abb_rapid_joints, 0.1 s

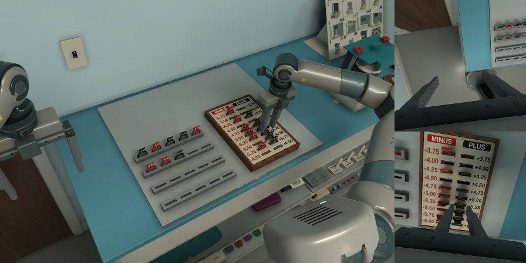R joints 113 63 -104 108 -78 94 -136, 544 -401 81, 0 0 -100, -1 -100 0, 36. L joints 151 45 -122 97 -50 101 -136, 502 318 328, 0 0 -100, 0 -100 0, 128. Torso joints 618. Base. Camera 21 271 917, 55 -38 -74, -52 -85 5
T_ROB_R: MoveAbsJ [113.1,63.5,-103.6,107.9,-78.2,93.8,-135.6], vmax, fine, tool0;
T_ROB_R: g_MoveTo 35.9;
T_ROB_L: MoveAbsJ [150.6,45.4,-122.2,96.9,-49.5,100.7,-136.5], vmax, fine, tool0;
T_ROB_L: g_MoveTo 128.0;
Set_torso [618.2];
Set_base [0.0,0.0,0.0];

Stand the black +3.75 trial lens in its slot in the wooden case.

T_ROB_R: MoveAbsJ [114.0,59.0,-102.1,107.5,-75.9,94.6,-131.5], vmax, fine, tool0;
T_ROB_L: MoveAbsJ [150.5,45.4,-122.2,96.8,-49.5,100.7,-136.6], vmax, fine, tool0;
Set_base [-0.1,0.0,0.0];
